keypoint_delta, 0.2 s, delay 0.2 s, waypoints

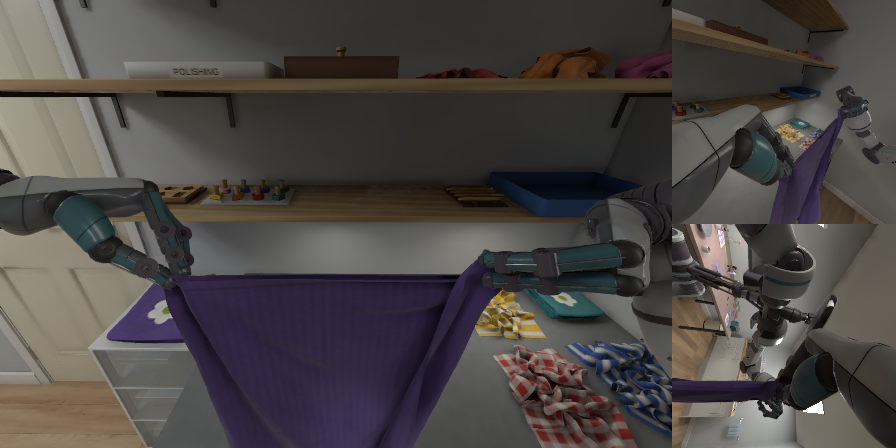R 190 183 255, -94 28 20, -30 -34 -89, 0, tips 21 48 154, 31 63 155, 7 62 153. L -197 187 264, 64 73 -24, -52 18 -84, 0, tips 19 -49 153, 30 -62 155, 3 -61 154. Base. Head 0 26. Camera 1529, 0 43 90, 100 0 0

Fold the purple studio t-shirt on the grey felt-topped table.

R499541499502507497502505499t505540481i497473487m500489495 L502541498493503493499501499t508460481i497527487m504512494 B500500500 E500499
